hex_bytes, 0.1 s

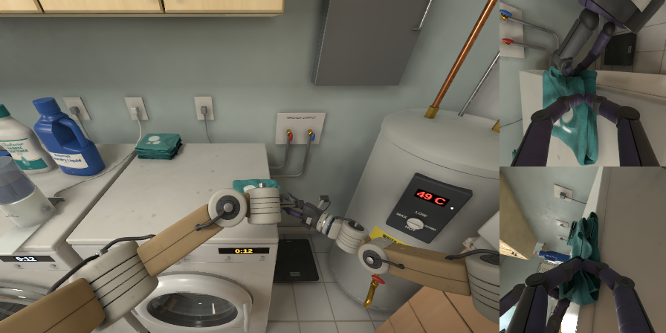R 97 482 480, -76 6 65, 20 97 15, 0, tips 0 -10 144, 0 6 144. L 66 460 431, 17 72 67, 10 67 -74, 0, tips 0 10 144, 0 -6 144. Base. Head -3 36. Camera 492, 0 58 81, 100 0 0

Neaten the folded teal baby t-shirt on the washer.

80C8067EA800800800FFF80079982D80088D840800800800800800800FFF800800800800800800800800800800800
